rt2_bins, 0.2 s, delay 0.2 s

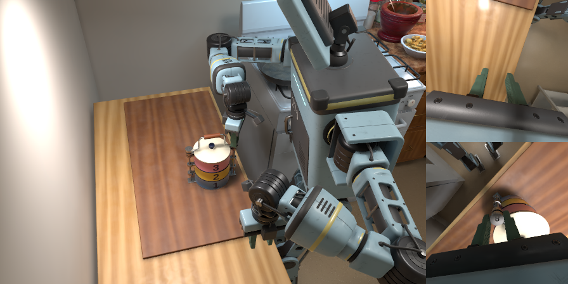R 294 -29 190, 0 1 -100, 35 94 1, 26. L 273 423 260, -1 0 -100, -99 -17 1, 35. Base. Camera 427 924 1097, -4 -72 -69, -100 5 0

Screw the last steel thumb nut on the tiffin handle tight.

0 127 128 128 127 129 41 215 128 128 128 128 128 128 175 128 128 128
